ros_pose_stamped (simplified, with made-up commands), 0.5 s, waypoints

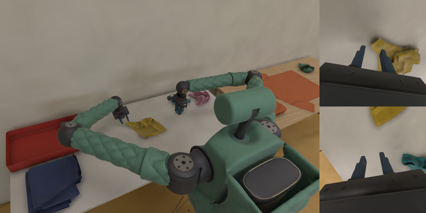R 629 -130 1002, 0 0 -100, 100 1 0, 35. L 829 199 854, -3 -30 -95, -10 -95 30, 38. Base. Camera -257 600 1990, 64 -41 -65, -48 -88 9
right_pose: {position: {x: 0.6291, y: -0.1303, z: 1.0020}, orientation: {x: -0.704, y: -0.710, z: 0.001, w: 0.000}}
right_gripper: {position: 0.0348}
left_pose: {position: {x: 0.8293, y: 0.1991, z: 0.8543}, orientation: {x: 0.987, y: -0.050, z: -0.009, w: 0.150}}
left_gripper: {position: 0.0382}
base: {forward: 0.0000, left: 0.0000, turn_left: 0.000}

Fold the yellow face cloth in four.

right_pose: {position: {x: 0.6292, y: -0.1304, z: 1.0019}, orientation: {x: -0.704, y: -0.710, z: 0.001, w: 0.001}}
left_pose: {position: {x: 0.8323, y: 0.1920, z: 0.8243}, orientation: {x: 0.983, y: -0.049, z: -0.009, w: 0.174}}
